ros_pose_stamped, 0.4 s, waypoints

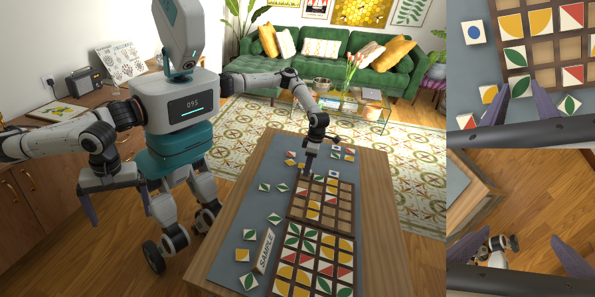R 350 -390 240, 0 0 -100, -42 -91 0, 128. L 454 403 61, 0 0 -100, 45 -89 0, 44. Base. Camera 905 -510 818, -62 55 -57, 65 76 2
right_pose: {position: {x: 0.3502, y: -0.3903, z: 0.2402}, orientation: {x: -0.976, y: 0.216, z: 0.000, w: 0.002}}
right_gripper: {position: 0.1280}
left_pose: {position: {x: 0.4537, y: 0.4026, z: 0.0606}, orientation: {x: 0.973, y: 0.232, z: 0.000, w: 0.000}}
left_gripper: {position: 0.0443}
base: {forward: 0.0000, left: 0.0000, turn_left: 0.000}

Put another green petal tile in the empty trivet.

right_pose: {position: {x: 0.3501, y: -0.3902, z: 0.2405}, orientation: {x: -0.976, y: 0.216, z: -0.001, w: 0.002}}
left_pose: {position: {x: 0.4536, y: 0.4032, z: 0.0576}, orientation: {x: 0.972, y: 0.233, z: 0.001, w: 0.001}}
left_gripper: {position: 0.0404}
base: {forward: -0.0002, left: -0.0001, turn_left: 0.000}
